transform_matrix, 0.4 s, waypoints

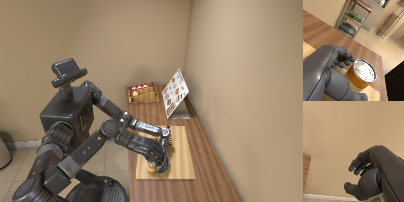R 478 -327 1197, 41 -7 -91, 89 -16 42, 24, tips 16 27 124, 21 67 125, 4 66 125, -13 67 121, -28 69 109. L 469 -79 843, -68 -61 -41, -67 74 0, 74, tips 15 -2 124, 21 -91 125, 4 -91 126, -12 -92 122, -27 -92 108. Base. Camera 480 -873 1843, -3 83 -56, 100 4 1
right matrix: 0.178 0.894 0.412 0.478 0.984 -0.162 -0.073 -0.327 0.001 0.418 -0.908 1.197; gripper: 0.024; thumb: 0.016 0.027 0.124; index: 0.021 0.067 0.125; middle: 0.004 0.066 0.125; ring: -0.013 0.067 0.121; little: -0.028 0.069 0.109
left matrix: -0.304 -0.672 -0.675 0.469 -0.275 0.740 -0.613 -0.079 0.912 0.000 -0.410 0.843; gripper: 0.074; thumb: 0.015 -0.002 0.124; index: 0.021 -0.091 0.125; middle: 0.004 -0.091 0.126; ring: -0.012 -0.092 0.122; little: -0.027 -0.092 0.108
base: 0.000 0.000 0.000

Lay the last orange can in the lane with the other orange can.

right matrix: 0.178 0.894 0.412 0.479 0.984 -0.162 -0.074 -0.327 0.001 0.419 -0.908 1.197; thumb: 0.015 0.027 0.124; little: -0.028 0.068 0.109
left matrix: -0.303 -0.673 -0.674 0.462 -0.276 0.739 -0.614 -0.085 0.912 0.000 -0.410 0.832; gripper: 0.072; thumb: 0.015 -0.003 0.124; index: 0.021 -0.090 0.125; middle: 0.004 -0.090 0.126; ring: -0.012 -0.091 0.122; little: -0.027 -0.090 0.109
